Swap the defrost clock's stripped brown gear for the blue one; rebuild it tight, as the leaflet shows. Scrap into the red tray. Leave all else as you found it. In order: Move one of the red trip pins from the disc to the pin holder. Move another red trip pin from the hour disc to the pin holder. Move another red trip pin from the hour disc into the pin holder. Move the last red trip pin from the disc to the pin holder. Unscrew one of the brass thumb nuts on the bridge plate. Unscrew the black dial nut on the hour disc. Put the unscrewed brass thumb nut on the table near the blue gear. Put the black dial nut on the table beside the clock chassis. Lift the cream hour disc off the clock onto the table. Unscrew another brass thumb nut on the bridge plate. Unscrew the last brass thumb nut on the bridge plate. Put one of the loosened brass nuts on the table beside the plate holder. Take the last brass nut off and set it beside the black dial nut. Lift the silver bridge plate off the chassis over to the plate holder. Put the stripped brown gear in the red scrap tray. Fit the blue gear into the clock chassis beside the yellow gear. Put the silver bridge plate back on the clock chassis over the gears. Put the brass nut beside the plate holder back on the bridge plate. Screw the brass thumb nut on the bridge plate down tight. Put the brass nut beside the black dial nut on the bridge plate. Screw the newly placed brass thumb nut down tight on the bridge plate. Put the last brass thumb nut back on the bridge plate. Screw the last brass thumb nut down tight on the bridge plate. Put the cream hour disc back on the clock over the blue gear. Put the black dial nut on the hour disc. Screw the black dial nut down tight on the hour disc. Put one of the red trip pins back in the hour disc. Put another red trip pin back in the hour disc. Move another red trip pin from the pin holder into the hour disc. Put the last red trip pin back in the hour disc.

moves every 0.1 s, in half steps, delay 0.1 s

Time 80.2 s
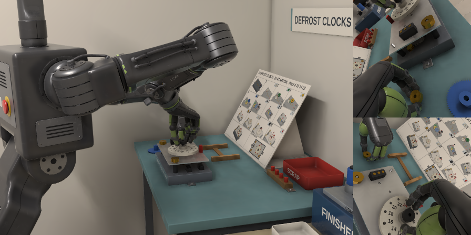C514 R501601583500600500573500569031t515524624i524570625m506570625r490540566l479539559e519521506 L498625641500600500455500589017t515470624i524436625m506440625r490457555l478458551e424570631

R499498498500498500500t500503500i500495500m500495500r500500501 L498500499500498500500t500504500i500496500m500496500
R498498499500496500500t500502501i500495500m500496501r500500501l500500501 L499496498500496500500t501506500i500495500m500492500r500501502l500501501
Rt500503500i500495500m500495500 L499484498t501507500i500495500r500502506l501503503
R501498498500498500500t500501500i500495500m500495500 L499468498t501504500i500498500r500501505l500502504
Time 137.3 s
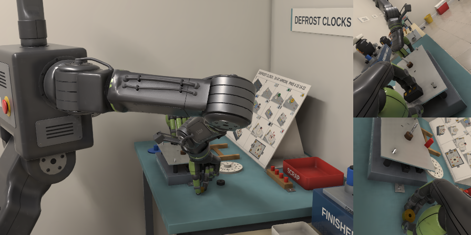C514 R512625544499600500533500594017t515529624i524561625m506561625r490543556l478542551e522543455 L494610614507595470480531593026t515474624i524434626m506433625r490460561l479460555e420577629

Lr500500497l500500498
Ll500499498
Rt501512497i498494498m500494497 L498496499498500499500
R498498499500498500500t500504499i499498499m500498499 L498494499494500498500r500499497l500499498
Rt500499500i500501500m500501500 L498490499492500498500
R498498499501496498500t500497500i501503500m500503500 L498486499
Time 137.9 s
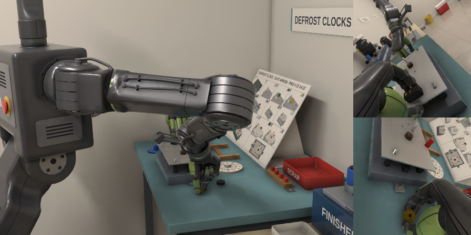C514 R512625544499600500533500594018t515528624i524561625m506561625r490543556l478542551e522543455 L494610614507595469480532593026t515474624i524434626m506434626r490459558l478459553e420577629

Rt500495500i500505500m500505500 L498482499
R498496499500496500500t500494500i500508500m500508500r500500503l500498504 L498480499r500499499l500499499
R498494499t500494500m500506500r500499504l500499503 L498478499
R498484499t500499500i500503500m500503500r500498507l501498506 L498468499
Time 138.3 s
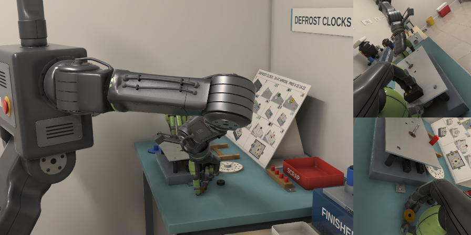C514 R512625544500600500530500595028t515524624i524567625m506566625r490543557l478541552e522542454 L494607614507594467480533592026t515475624i524434626m506434626r490459557l478459551e420576629

R498470499t500502500l500500503 L498456499
R498448499r500501503l500500503 L496456499498500499500
R496438499r500500502l500500502 L496466499
R496458499r500500502 L496480499
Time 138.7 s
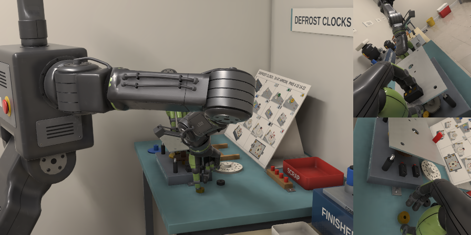C514 R512618544500600500530500595031t515523624i524570626m506570625r490541563l478540557e522538453 L494600614507594467480534592026t515475624i524434626m506434626r490458556l478458551e420574631

Rr500499502
Rl501500501
L498498499498500499500
R498498499r500500501l500499501
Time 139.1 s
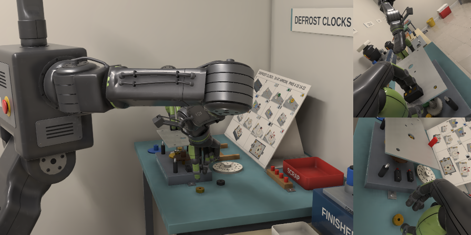C514 R512613544499600500530500595031t515524624i524570626m506570625r490541565l479540559e521536452 L494598614507594467480534592026t515475624i524434626m506434626r490458556l478458551e421573631

Rl500499501
hold
hold
L501488502498498499500t503473491m500514494r499499500
L507478506498494499500
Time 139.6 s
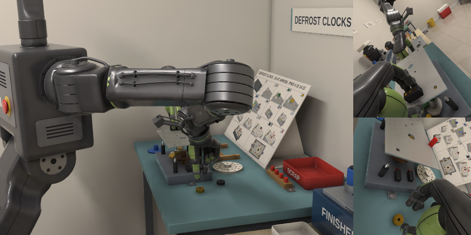C514 R512613544499600500530500595031t515524624i524570626m506570625r490540566l479539560e521536452 L494598614507594467480534592026t515475624i524434626m506434626r490458556l478458551e421574631

L523466513498484499500
L538460520500474500500t503474492i498515496m499513495
L547456523500468500500
L551456526498468501500t503475492i498515495
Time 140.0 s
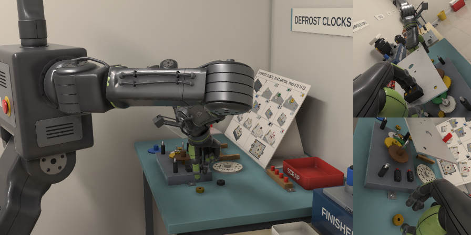C514 R512613544499600500530500595031t515524624i524570626m506570625r490540566l479539560e521536452 L501591618512594468467534588026t515475624i524434626m506434626r489457556l478458551e423570631

L553454526498468501500
L551454526500466500500
L547454525500466500500
L543458523500470500500
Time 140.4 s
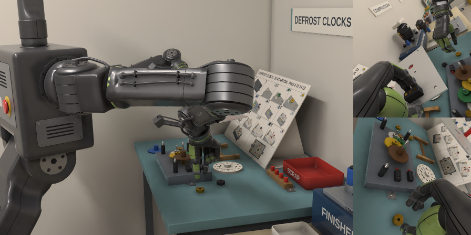C514 R512613544499600500530500595031t515524624i524570626m506570625r490540566l479539560e521536452 L514581624518594472443533575026t515475624i524434626m506434626r489457556l478458551e428563631

L534466519501478498500
L522478511499484498500
L509488505
hold
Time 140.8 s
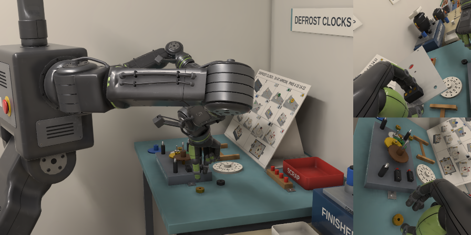C514 R512613544499600500530500595031t515524624i524570626m506570625r490540566l479539560e521536452 L520576627522594475434533568026t516475624i524434626m506434626r489457556l478458551e431559631

hold
L496496499
R498496499
R498484499
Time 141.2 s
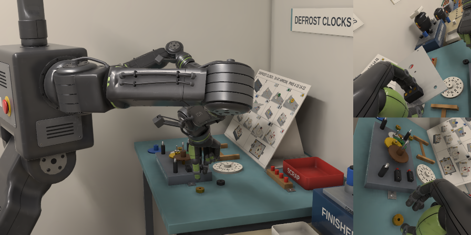C514 R512613544499600500530500595031t515524624i524570626m506570625r490540566l479539560e521536452 L521576628522594475434533568026t516475624i524434626m506434626r489457556l478458551e431559631

R498466501
R494442505
R495424511
R489434528500510500500
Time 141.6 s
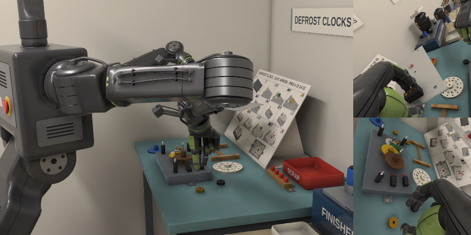C514 R511602546500600501530499595031t515524624i524570626m506570625r490540566l479539560e520530451 L521576628522594475434533568026t516475624i524434626m506434626r489457556l478458551e431559631

R485458543498524499500e517472562 L496496499
R481478557498532499500e522482586
R480490565500534500500e521494598
R477498568502534501500e513498608
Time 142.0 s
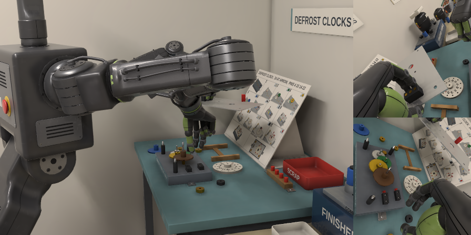C514 R509596555500600500547500588031t515524624i524570626m506570625r490540566l479539560e523526462 L521576627522594475434533568026t516475624i524434626m506434626r489457556l478458551e431559631

R477498570502534499500e505498614
R477496570501536498500e499502615
R477496570500536500500e492504610
R478498566500534500500
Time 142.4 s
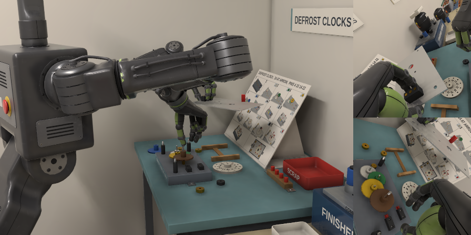C514 R504596573500600500571500571031t515524624i524570626m506570625r490540566l479539560e524526492 L520576628522594475434533568026t516475624i524434626m506434626r489457556l478458551e431559631

R482498559500530500500
R487498544500522500500
R490498526501514498500
R495498509
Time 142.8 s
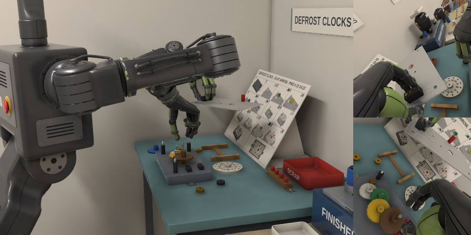C514 R501596583500600499581501558031t515524624i524570626m506570625r490540566l479539560e521527505 L520576628522594474434534568026t516475624i524434626m506434626r489457556l478458551e431559631

hold
R501498496502500501500
hold
R499500498
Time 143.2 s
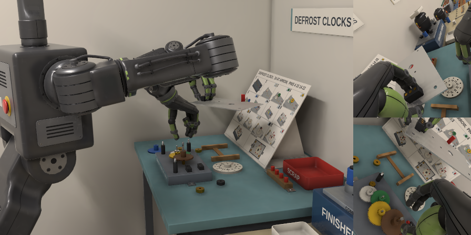C514 R501596584500600500582500557031t515524624i524570626m506570625r490540566l479539560e520527507 L520576628522594475434533568026t516475624i524434626m506434626r489457556l478458551e431559631

R498512499
R499528498
R499546498
R501554498
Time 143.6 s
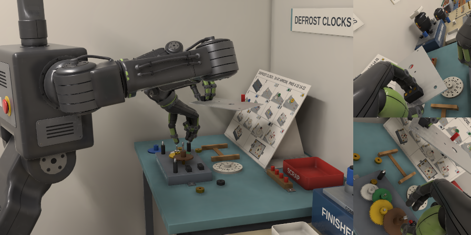C514 R501603584500600500582500557031t515524624i524570626m506570625r490540566l479539560e520531508 L520576628522594475434534568026t516475624i524434626m506434626r489457556l478458551e431559631

R499548496
R499532498
R499516498
R499506498t500504500i500494500m500495500
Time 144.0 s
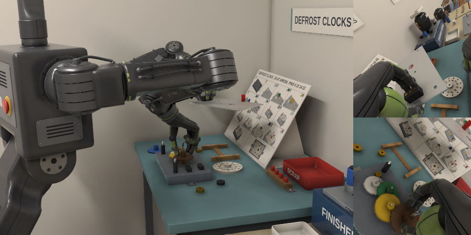C514 R501610584500600500582500557031t515524624i524570626m506570625r490540566l479539560e520535509 L520576628522594475434534568026t516475624i524434626m506434626r489457556l478458551e431559631

R499500498500498500500
Ri500494500m500495500
R499496498500498500500t500503501i500494500m500495500
R499498498500496500500t500503500i500494500m500495500
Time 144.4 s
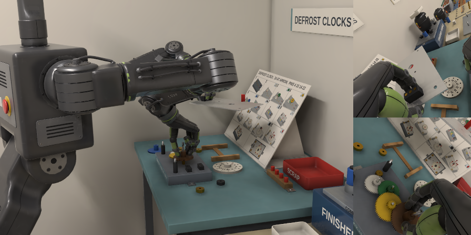C514 R501611583500600500582500558021t515527624i524563626m506564625r490540566l479539560e520536509 L520576628522594475434534568026t516475624i524434626m506434626r489457556l478458551e431559631

R499498498500496500500t500504500i500494500m500495500
R499498498500496500500t500505500i500494500m500495500
Ri500494500m500495500
R499498498500498500500t500499500i499498500m500495500
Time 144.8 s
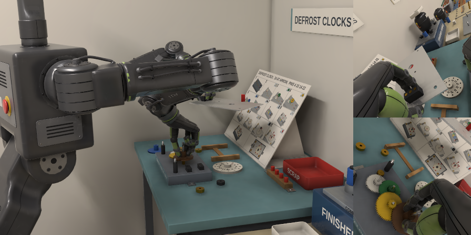C514 R501611583500600500580500560011t515531625i525557626m506558626r490540566l479539560e521536508 L520576628522594475434534568026t516475624i524434626m506434626r489457556l478458551e431559631

R499498498500496500500t500505499i499496499m500498499
Rt501513496i498494497m500496497r500500498l500501498
Rt502519494i498491496m500494496r500500497l501500497
Rl501500497
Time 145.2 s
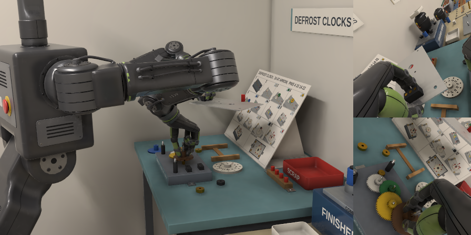C514 R501611583500600500579500562009t515532624i524555626m506557625r490541565l478539559e521535508 L520576628522594474434534568026t516475624i524434626m506434626r489457556l478458551e431559631

Ri498490497m499492497r500500497l501501497
Rr500500497l501500497
R501496498r500500497l500500498
R501484498i497490496r500500497l500500498
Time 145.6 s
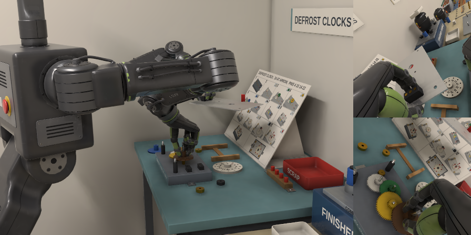C514 R501611583500600500579500562008t515533624i525555626m506556625r490540561l479540555e521535508 L520576628522594475434534568026t516475624i524434626m506434626r489457556l478458551e431559631

R499470498
R499448498t502518494m500493496r500501497l500501498
R502432494l500501498
R512434481t503519494
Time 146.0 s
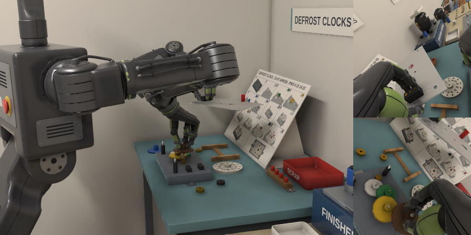C514 R501601583500600500579500561008t515533624i524555626m506556625r490541558l479540552e521529506 L520576628522594474434534568026t516475624i524434626m506434626r489457556l478458551e431559631

R530450463501500498500i497489496r499501498l500501499
R555472437501500496500
R567490422503500497500
R574498416
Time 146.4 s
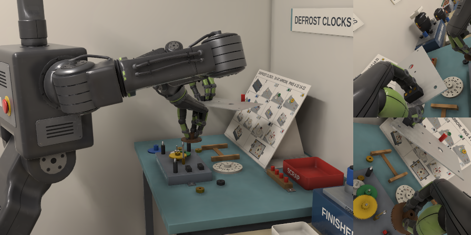C514 R509594574502600501579498562007t516533624i524556626m506556625r490542556l478541551e523525496 L520576628522594474434534568026t516475624i524434626m506434626r489457556l478458551e431559631

R575498416503500497500t501518494i497488495r500501499
R576498423503502497500e497502393
R580502428501502496500 Le501492502
R590504444501502496500
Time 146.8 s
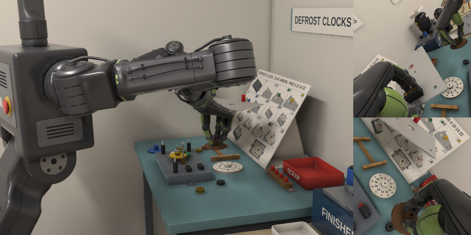C514 R527595557503600503579495561007t515533624i524555626m506556625r490542556l478541551e525526471 L521576627522594475434533568026t516475624i524434626m506434626r489457556l478458551e431559631

R598506461504502495500
R601512483
R604512502504500495500
R604514517504500495500
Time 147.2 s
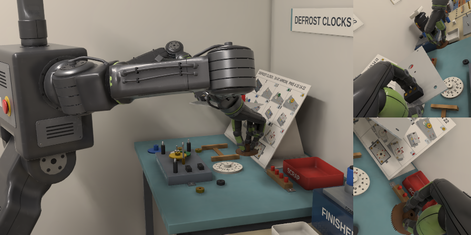C514 R552598550507600505580492560007t515533624i524555626m506556625r490543556l478541551e523529459 L521576627522594475434533568026t516475624i524434626m506434626r489457556l478458551e430558631

R603516527504502495500
R601514531
R599514532504500495500e511510566
R599514532504500495500
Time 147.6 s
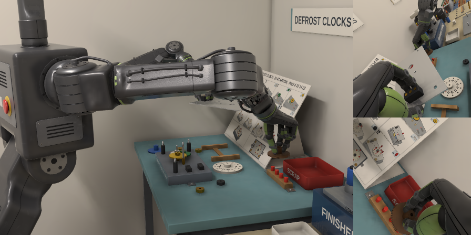C514 R572601555508599507580489559007t515533624i524555626m506556625r490543556l478541551e525532466 L521576628522594475434533568026t516475624i524434626m506434626r489457556l478458551e430558631

R598516529504502495500
R582524527
R560536522503500497500
R535550515
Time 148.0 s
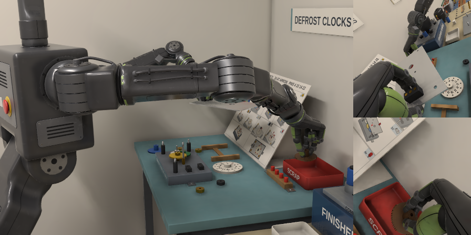C514 R594608561511599509580486559007t515533624i524555626m506556625r490543556l478541551e526539484 L521576628522594475434533568026t516475624i524434626m506434626r489457556l478458551e430559631

R514560508
R500554506
R496540505
R496520501
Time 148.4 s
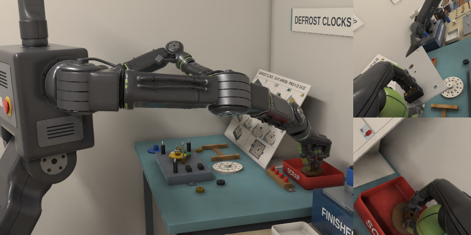C514 R596619562511599509580485559007t515533624i524555626m506556625r490543556l478541551e525546489 L521576628522594475434533568026t516475624i524434626m506434626r489457556l478458551e430559631

hold
hold
hold
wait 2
R494494500
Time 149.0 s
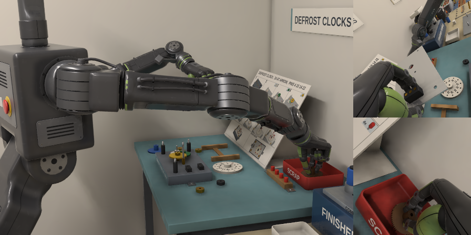C514 R596621563512599509580485559007t515533624i524555626m506556625r490543556l478541551e525548490 L520576628522594475434533568026t516475624i524434626m506434626r489457556l478458551e430559631

hold
hold
hold
Rt501510497i498494498m500497499
R494496498500498500500t499500500i500499500m500499500
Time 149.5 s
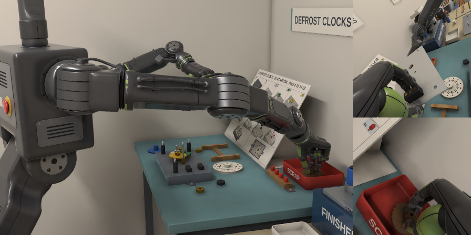C514 R596621563512599509580485559007t515533624i524555626m506556625r490543556l478541551e525547490 L521576628522594475434533568026t516475624i524434626m506434626r489457556l478458551e430559631

Rt500498500i500502500m500502500
R494498498500496500500t500496500i500504500m500504500
Rt500491500i500515500m500512500r500499502l500499502
R496494499501498498500t500490500i499515499m500513500r500497503l500499504
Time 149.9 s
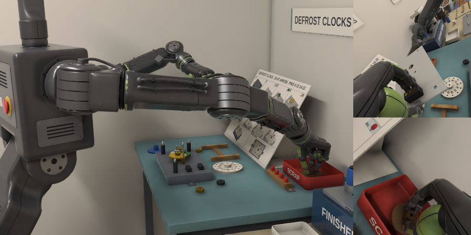C514 R596621563511599509578486561014t515530625i524559626m506559625r490543556l478541551e525548490 L521576628522594475434533568026t516475624i524434626m506434626r489457556l478458551e430559631

R496480499501498498500t500496500i499509499m500509500r500498506l500499503
R494462498i499502499m500503500r500499504l501499505
R487438496i500499500l501499504
R471422491i500499500r500500502l501499504
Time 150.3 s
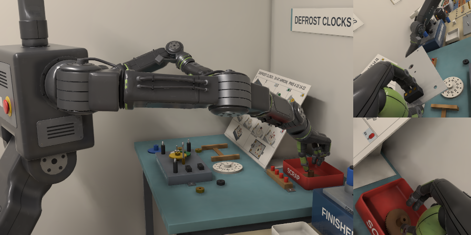C514 R595613563512599510578485561031t515524625i524570625m506570625r490540562l478540557e526543486 L521576628522594475434533568026t516475624i524434626m506434626r489457556l478458551e430559631

R441436482497496503500r500500502l500500502
R412462473494494507500r500500502
R397480469493494508500r500500502
R392486470493492508500r500500502
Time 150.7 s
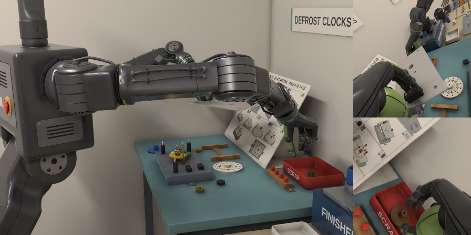C514 R579604558508599507576489564031t515524625i524570625m506570625r490540564l478539559e526533472 L520576628522594475434533568026t516475624i524434626m506434626r489457556l478458551e430559631

R394490472493492508500r500500502e492476452
R393492474493494508500
R391490480491494508500
R389490487491492508500
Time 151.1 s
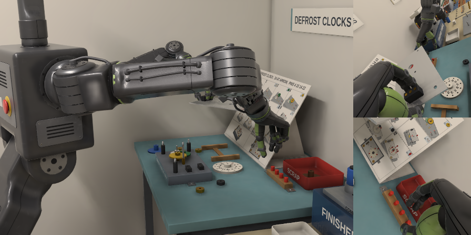C514 R559602553504600504573495568031t515524625i524570625m506570625r490540566l478539559e524530464 L521576627522594475434533568026t516475624i524434626m506434626r489457556l478458551e430558631

R389490500494490505500
R389490508497488503500
R392490520499486504500
R393490528499486502500e506486535
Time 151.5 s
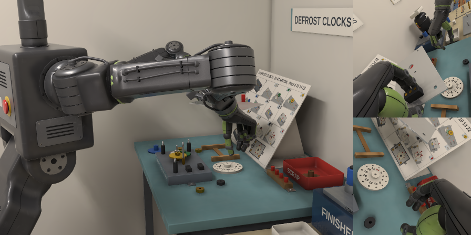C514 R535599553501600501568499573031t515524625i524570625m506570625r490540566l478539559e523528461 L520576627522594475434533568026t516475624i524434626m506434626r489457556l478458551e430558631

R395492537500486500500
R397490544500484500500
R398492547500484500500
R401490550500486500500
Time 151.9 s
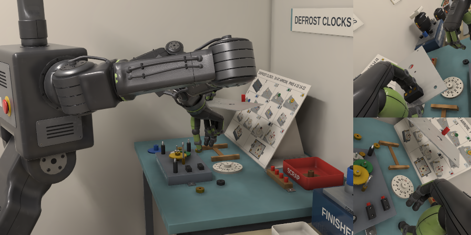C514 R513597562501600501559499580031t515524625i524570625m506570625r490540566l478539559e525526471 L520576628522594475434533568026t516475624i524434626m506434626r489457556l478458551e430558631

R406494555500486500500
R412496563500482500500
R421500574502480501500e485498598
R430504581502478501500
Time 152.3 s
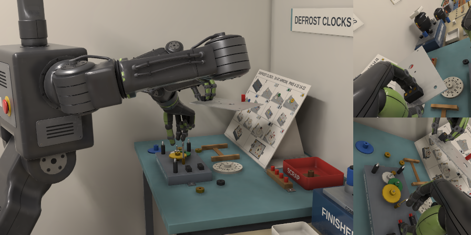C514 R494597575501600501549499587031t515524625i524570625m506570625r490540566l478539559e524526490 L520576628522594475434533568026t516475624i524434626m506434626r489457556l478458551e430558631

R440506588502474499500
R451508594502474499500
R461512595504474499500
R464514598504474499500
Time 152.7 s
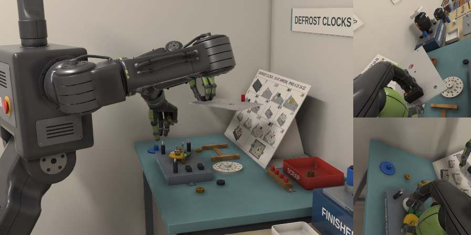C514 R481599598501600503529497596031t515524625i524570625m506570625r490540566l478539559e517528514 L520576628522594475434533568026t516475624i524434626m506434626r489457556l478458551e430558631

R471516598504474499500
R476518599504474499500
R486526600502478499500e455542566
R495530601502484499500e453572559 Le505498497
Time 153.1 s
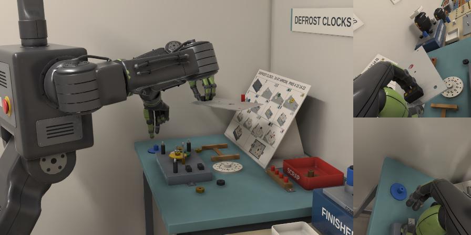C514 R475603618501600504513496599031t515524625i524570625m506570625r490540566l478539559e511532526 L520576628522594475434534568026t516475624i524434626m506434626r489457556l478458551e430558631

R501532594504488501500e451592550
R505532581502490501500e445592544
R507528559502492499500e450568535 Lt503475493i497516495m500513494
R506518535502494499500e461542524
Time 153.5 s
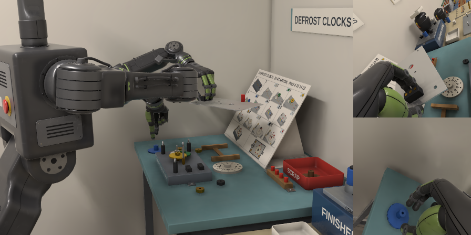C514 R475611637499600504504496600031t515524625i524570625m506570625r490540566l478539559e499548538 L520576628522594474434534568026t516475624i524434626m506434626r489457556l478458551e430559631

R506506516e479516513
Re492504506
hold
hold
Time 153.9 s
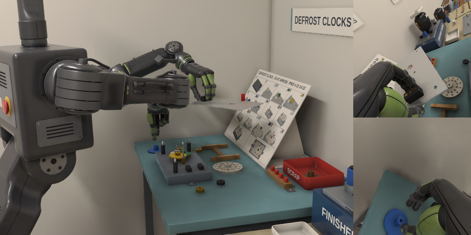C514 R475612641500600505502495600031t515524625i524570625m506570625r490540566l478539559e494553541 L520576628522594475434534568026t516476625i523435626m506435625r489457556l478458551e430559631

hold
hold
R502500494
R504500493 Lt502474491i498514495m500511495
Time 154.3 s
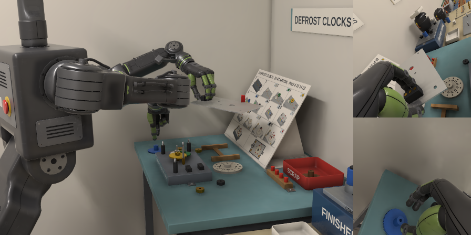C514 R476613641500600505502495600031t515524625i524570625m506570625r490540566l478539559e494553541 L520576628522594474435534568021t516473624i523437625m506437624r489457556l478458551e430559631

Lt501485495i499511496m500507498
Lt499486495i499512496
Lt500491497i500507498m499504499
Lt500490497i500508498m499504499
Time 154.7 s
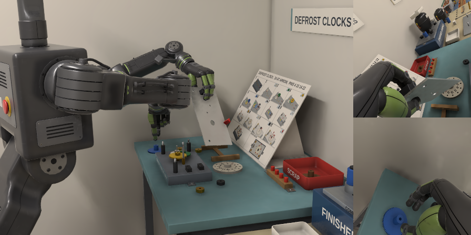C514 R476613641500600505502495600031t515524625i524570625m506570625r490540566l478539559e495553541 L520576628522594474435534568000t516460621i522445623m506446621r489457556l478458551e430559631

R499500498 Lt501488496m499505499
R499508498 Li499508498m500506498
R499520498 Lt502486495i498508498m500507498
R499534498 Lt501485494
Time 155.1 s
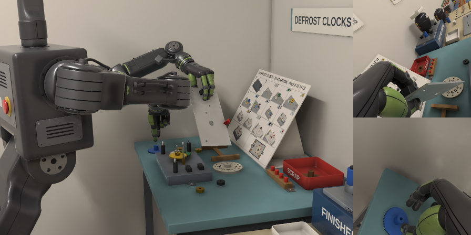C514 R476615641500600505502495600031t515524625i524570625m506570625r490540566l478539559e495554541 L520576628522594474435534568000t516461622i523447623m506447622r489457556l478458551e430559631

R501540496 L499496496502500501500t501484494i499508497m500507497
R499530498
R499518498 L499494496500500500500
R499508496 L497496497
